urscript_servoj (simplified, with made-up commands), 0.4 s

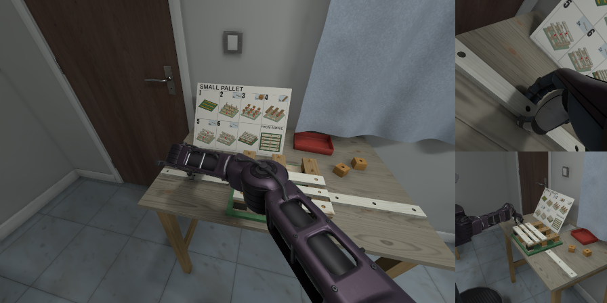R joints 83 -11 -99 49 53 -71 83, 611 132 -3, 0 0 -100, 98 -20 0, 25, tips 13 20 104, 20 58 105, 5 58 105, -8 35 48, -18 34 43. Torso joints 547. Base. Camera 138 0 485, 79 0 -62, 0 -100 0
servoj([1.4522, -0.1998, -1.7324, 0.8614, 0.9228, -1.2466, 1.4404])
rq_move(175)
set_thumb([0.013, 0.020, 0.104])
set_index([0.020, 0.058, 0.105])
set_middle([0.005, 0.058, 0.105])
set_ring([-0.008, 0.035, 0.048])
set_little([-0.018, 0.034, 0.043])
set_torso([0.547])
set_base([0.000, 0.000, 0.0000])

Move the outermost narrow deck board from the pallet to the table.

servoj([1.4655, -0.1944, -1.7245, 0.8777, 0.9280, -1.2609, 1.4408])
rq_move(105)
set_thumb([0.013, 0.009, 0.104])
set_index([0.021, 0.069, 0.105])
set_middle([0.005, 0.069, 0.105])
set_ring([-0.008, 0.034, 0.051])
set_little([-0.018, 0.034, 0.045])
set_base([0.000, 0.000, -0.0001])
